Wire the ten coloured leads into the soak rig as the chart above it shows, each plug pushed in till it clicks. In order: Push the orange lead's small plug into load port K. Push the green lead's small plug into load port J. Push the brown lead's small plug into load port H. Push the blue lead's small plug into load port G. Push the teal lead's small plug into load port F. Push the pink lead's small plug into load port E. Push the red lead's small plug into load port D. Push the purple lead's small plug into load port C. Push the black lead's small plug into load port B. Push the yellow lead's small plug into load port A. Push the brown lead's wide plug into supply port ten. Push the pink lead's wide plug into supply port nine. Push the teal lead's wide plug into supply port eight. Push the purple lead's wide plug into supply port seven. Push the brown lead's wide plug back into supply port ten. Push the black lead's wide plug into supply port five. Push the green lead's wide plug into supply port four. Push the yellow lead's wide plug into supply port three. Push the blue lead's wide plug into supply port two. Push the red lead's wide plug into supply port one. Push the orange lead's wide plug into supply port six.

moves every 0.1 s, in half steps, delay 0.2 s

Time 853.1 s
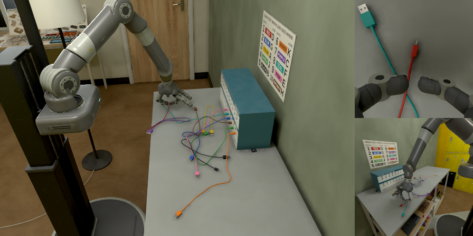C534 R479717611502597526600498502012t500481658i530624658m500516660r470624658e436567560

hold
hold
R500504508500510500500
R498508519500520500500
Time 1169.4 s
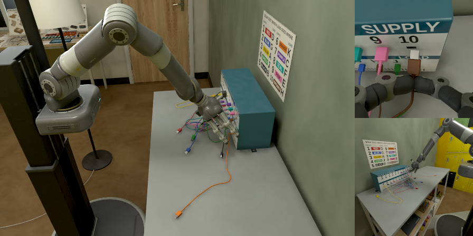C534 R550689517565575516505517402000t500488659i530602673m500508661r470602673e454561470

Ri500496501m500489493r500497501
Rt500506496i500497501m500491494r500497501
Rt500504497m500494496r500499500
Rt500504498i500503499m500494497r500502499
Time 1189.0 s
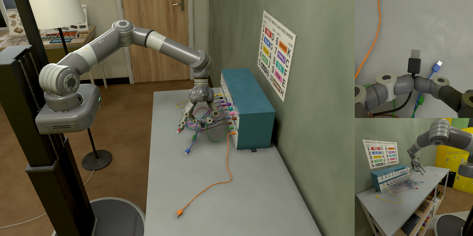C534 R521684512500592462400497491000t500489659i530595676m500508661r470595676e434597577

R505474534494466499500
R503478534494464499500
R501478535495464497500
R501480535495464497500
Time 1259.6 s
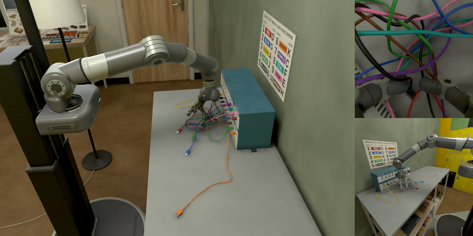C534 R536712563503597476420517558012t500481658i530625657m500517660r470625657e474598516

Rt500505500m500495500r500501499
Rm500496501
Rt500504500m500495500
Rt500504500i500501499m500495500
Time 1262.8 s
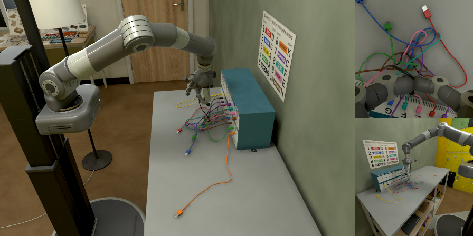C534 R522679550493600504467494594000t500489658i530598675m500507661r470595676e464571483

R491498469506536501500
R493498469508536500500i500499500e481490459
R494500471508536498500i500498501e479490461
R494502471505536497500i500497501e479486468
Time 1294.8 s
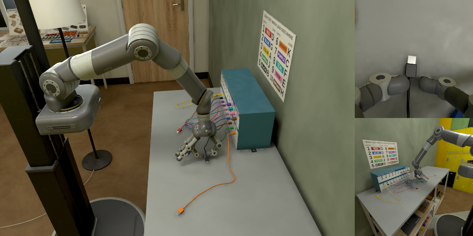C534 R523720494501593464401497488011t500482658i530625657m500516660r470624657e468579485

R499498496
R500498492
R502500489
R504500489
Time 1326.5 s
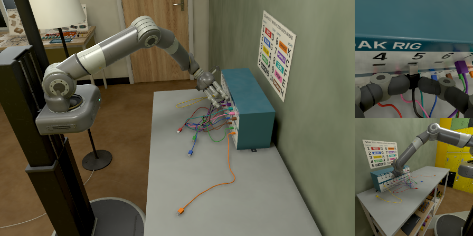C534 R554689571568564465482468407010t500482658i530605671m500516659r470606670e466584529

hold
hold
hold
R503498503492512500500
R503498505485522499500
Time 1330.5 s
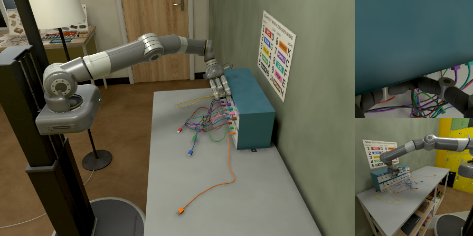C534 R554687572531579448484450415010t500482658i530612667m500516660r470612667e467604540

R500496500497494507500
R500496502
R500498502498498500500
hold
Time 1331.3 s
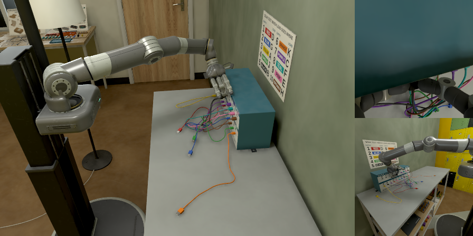C534 R554686573529579446492446416010t500482658i530612667m500516660r470612667e466607543

R502500500502498500500
R503498497504498499500
R503498497504498499500
hold
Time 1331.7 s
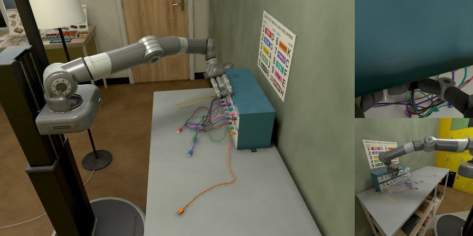C534 R554686573529580447492447416010t500482658i530612667m500516660r470612667e466607542

hold
hold
R502498498i500501499m500496498r500501499
Rt500503498i500498501m500494497r500498501
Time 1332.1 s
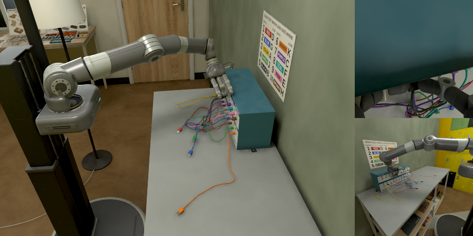C534 R555686573530580448493448415010t500482658i530612667m500516660r470612667e467605540

Rt500505497i500493504m500492495r500492505
Ri500492505r500492505
R500500498i500492505m500491495r500492505
Ri500492505r500492505
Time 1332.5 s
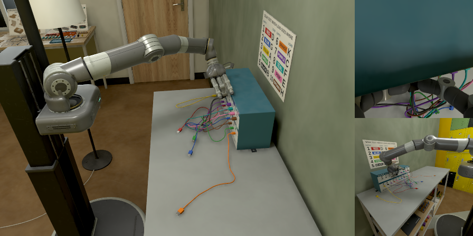C534 R555685572530580448493448415009t500483658i530610668m500515660r470610668e467605540

Ri500492505r500491504
Ri500492505
hold
hold
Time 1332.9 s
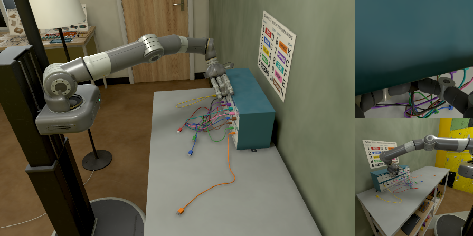C534 R555685572530580448492448415009t500483657i530607670m500515660r470599674e467604540

R502504500502498502500r500499501
R504504499502496502500
R504504499502496502500
R506504501502496502500
R506504501502496502500
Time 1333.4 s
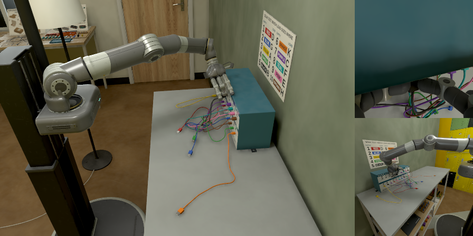C534 R555685572530580448493447415009t500483657i530606671m500515660r470595676e467604540

R506504499502496502500
hold
hold
R504502499t500503499i500493504
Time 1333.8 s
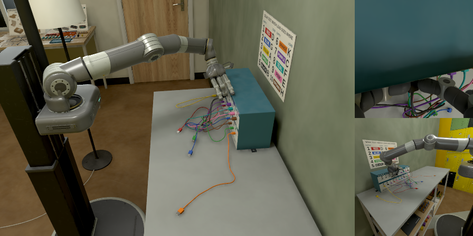C534 R555685572532580449495447415009t500483657i530606671m500515660r470595676e467603539

R500498500m500492496
R491498498t500502500m500493497
R479494496504502501500m500494497
R462484494506506501500i500496502r500502499
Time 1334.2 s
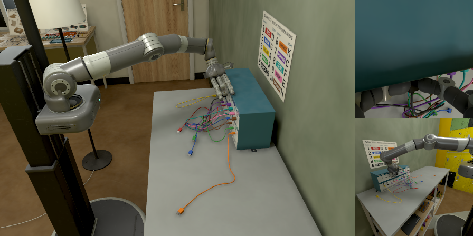C534 R555685572532580449495447415009t500483657i530606671m500515660r470595676e467602539

R449472491508512498500r500503498
R443456482512522497500t500502500m500495497r500505498
R443448471514528497500r500505498
R453450455515532495500i500501499r500504498
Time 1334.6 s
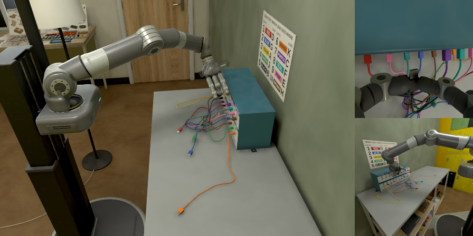C534 R547681571530581450491451414009t500483658i530601674m500515660r470596676e467592533

R462456437515536495500i500502498r500503498
R470464418514536497500e487440429
R476470407514536497500i500503499r500503499e485446423
R480476400514536497500i500502499r500502499e482448426
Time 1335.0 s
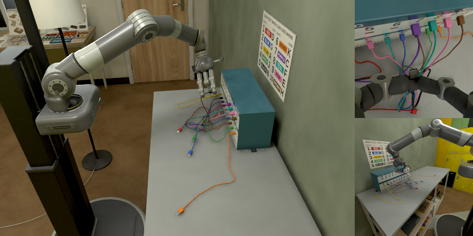C534 R536671561524585454468462413009t500483658i530601673m500515660r470601673e464574521

R484480395512538497500i500502499e479452429
R485490393512538497500r500501499e477460429
R487498392514536497500e476466427
R489506392514534497500e476474427
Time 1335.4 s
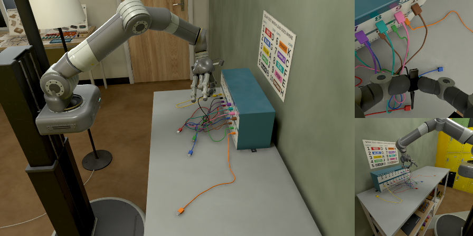C534 R531666540515589457444472422009t500483658i530604672m500515660r470604672e459562505

R489514394516534499500
R488530398516534499500
R490546404516534499500
R489564419514532499500
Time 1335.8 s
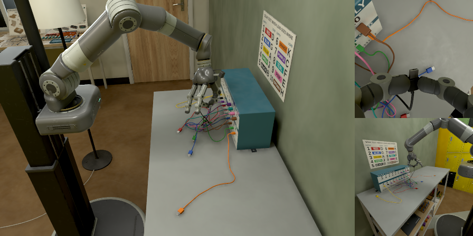C534 R528667516507593465425482437009t500483658i530605671m500515660r470605671e454555488

R488582433514528497500
R491594451512522497500
R492598465510520498500
R495596478507516496500e527550476
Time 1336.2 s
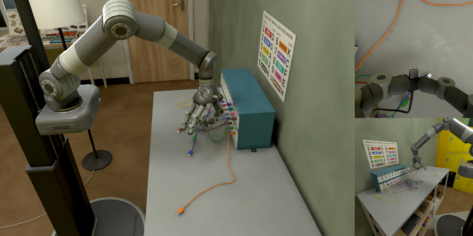C534 R526682498501597475411490455009t500483658i530605671m500515660r470605671e454558476

R497588486505510497500
R498574492503506497500
R502562498502506498500
R502550500502504498500
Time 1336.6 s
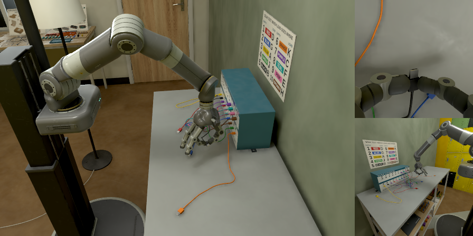C534 R524703492500598481406493466009t500483658i530605671m500515660r470605671e460569471

R500536500
R500518500
R500504500
hold
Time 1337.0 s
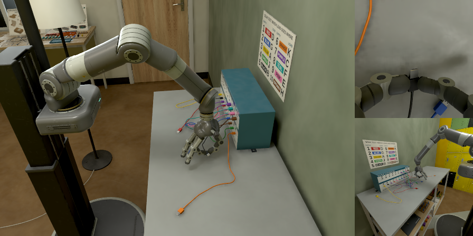C534 R525715492500598482405494469009t500483658i530605671m500515660r470605671e464576471

hold
R500512500
R500522500
R500524500
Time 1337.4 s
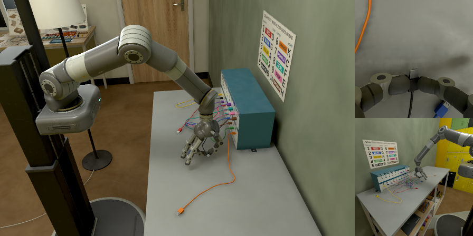C534 R525715492501598482405495469009t500483658i530605671m500515660r470605671e464576471

R500520500
R500512500
R500508500t500501499m500497498
Rt500501500m500499499
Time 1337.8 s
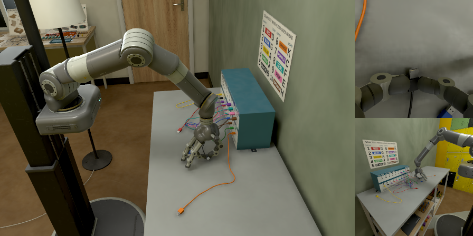C534 R525720492500598482405495469009t500483658i530605671m500515660r470605671e466580472

Rt500499500m500501500
Rt500497500m500502500
Rt500496500m500503500
Rt500495500m500504500
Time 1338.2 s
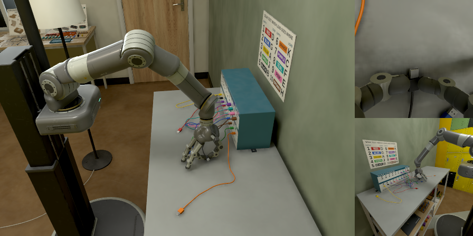C534 R525721492500598482405495469010t500482658i530605671m500516660r470605671e466580472

hold
hold
hold
hold
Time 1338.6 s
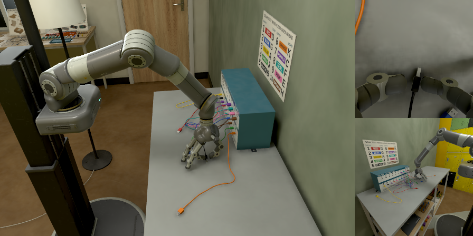C534 R525721492500598482405495469018t500478658i530605671m500520660r470605671e466580472

hold
hold
hold
hold
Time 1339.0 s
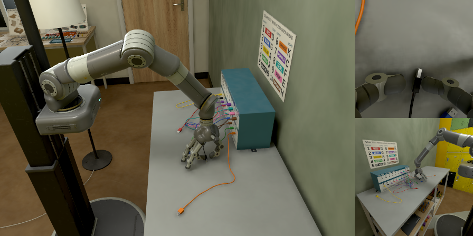C534 R525721492500598482405495469020t500477658i530605671m500520660r470605671e466580472

hold
hold
hold
hold
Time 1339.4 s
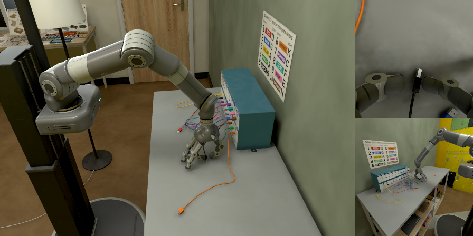C534 R525721492500598482405495469020t500477658i530605671m500520660r470605671e466580472

hold
hold
hold
Rr500499501
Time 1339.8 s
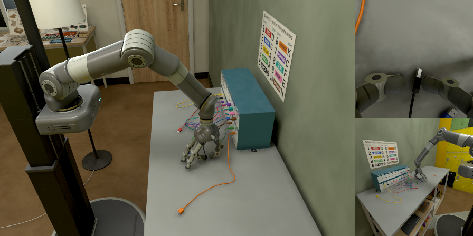C534 R525721492500598482405495469020t500477658i530605671m500520660r470605671e466580472

hold
hold
Rr500499500
hold
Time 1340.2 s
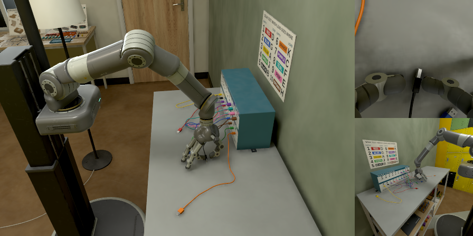C534 R525721492500598482405495469020t500477658i530605671m500520660r470605671e466580472

hold
hold
hold
hold
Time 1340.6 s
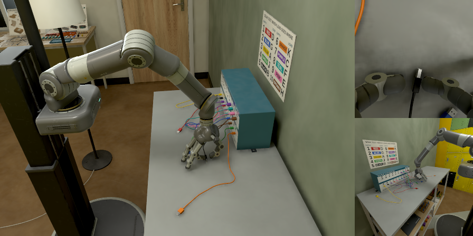C534 R525721492500598482405495469020t500477658i530605671m500520660r470605671e466580472

hold
hold
hold
hold
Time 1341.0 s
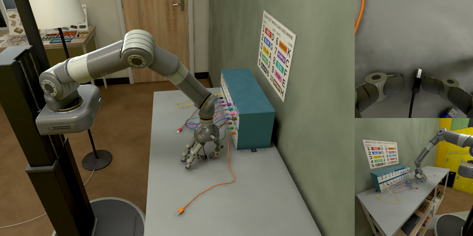C534 R525721492500598482405495469020t500477658i530605671m500520660r470605671e466580472

hold
hold
hold
hold
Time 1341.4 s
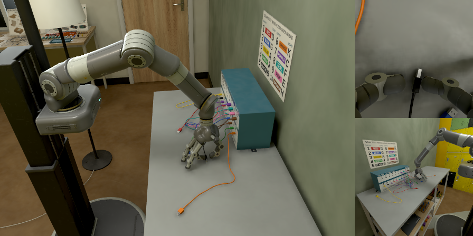C534 R525721492500598482405495469020t500477658i530605671m500520660r470605671e466580472

hold
hold
hold
Rr500500501
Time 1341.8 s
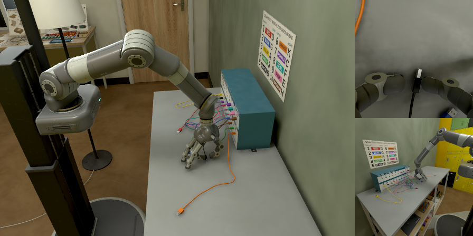C534 R525721492500598482405495469020t500477658i530605671m500520660r470605671e466580472

hold
hold
hold
hold
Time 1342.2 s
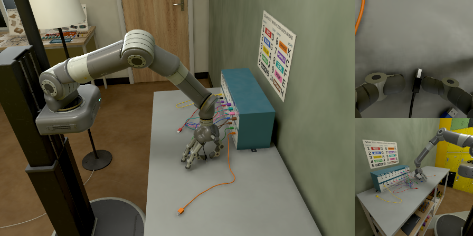C534 R525721492500598482405495469020t500477658i530605671m500520660r470605671e466580472

Rr500499500
hold
hold
Rr500500499
